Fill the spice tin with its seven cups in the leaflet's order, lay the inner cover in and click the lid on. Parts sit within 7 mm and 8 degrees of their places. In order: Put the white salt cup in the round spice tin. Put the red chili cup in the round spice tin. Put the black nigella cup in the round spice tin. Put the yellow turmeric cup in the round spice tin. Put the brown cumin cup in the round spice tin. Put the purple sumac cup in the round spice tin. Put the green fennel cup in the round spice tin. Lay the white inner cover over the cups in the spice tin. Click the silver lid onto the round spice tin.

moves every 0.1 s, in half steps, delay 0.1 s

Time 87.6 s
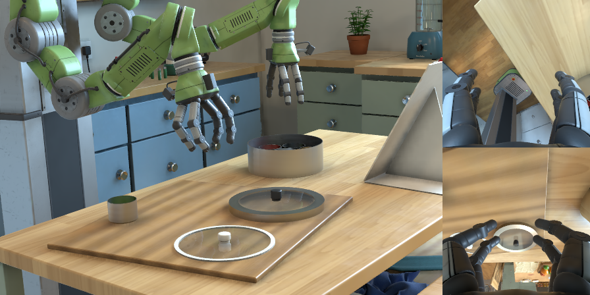C513 R491584621523596482563499578060t518462639i518538639m482539647r482461647e417563662 L540583754500600500527500404126t518574647i518426647m482426647r482574647e467543758

R457498457497464499500
R458500459500464500500
R458500459500462500500
R456500460500462500500
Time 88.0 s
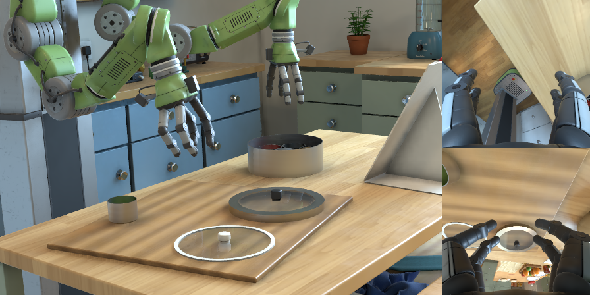C513 R481584610529595490536499593060t518462639i518538639m482539647r482461647e412563660 L540583754500600500527500404126t518574647i518426647m482426647r482574647e467543758

R455498461500464500500
R455500461498464501500
R453500462498464501500
R454498463500464500500
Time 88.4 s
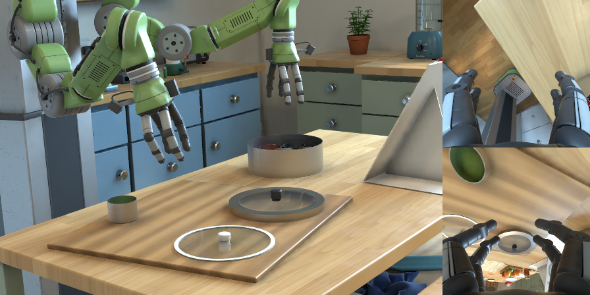C513 R473584603530595497512500599060t518462639i518538639m482539647r482461647e410561657 L540583754500600500527500404126t518574647i518426647m482426647r482574647e467543758

R454498463500462500500
R452498464500462500500
R450498465498464501500
R449498468498464501500
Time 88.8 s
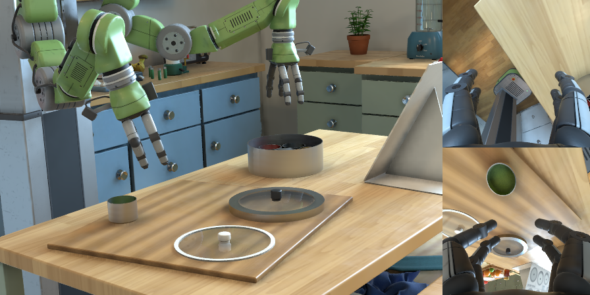C513 R462584594530595507480499598060t518462639i518538639m482539647r482461647e409556652 L540583754500600500527500404126t518574647i518426647m482426647r482574647e467543758

R450498470500464500500
R451500473500466500500
R456502478499468498500
R461506480498472501500
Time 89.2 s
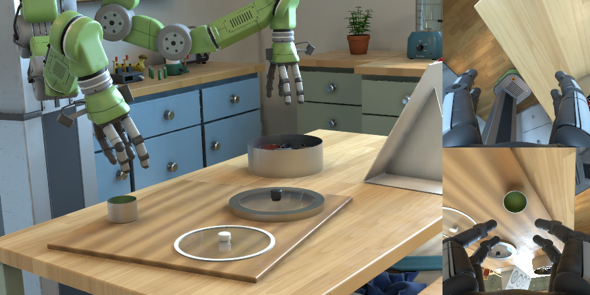C513 R451584588528595515455499589060t518462639i518538639m482539647r482461647e408550647 L540583754500600500527500404126t518574647i518426647m482426647r482574647e467543758

R467510484498478501500
R476518489500486500500
R486526493500492500500
R493526499498496501500
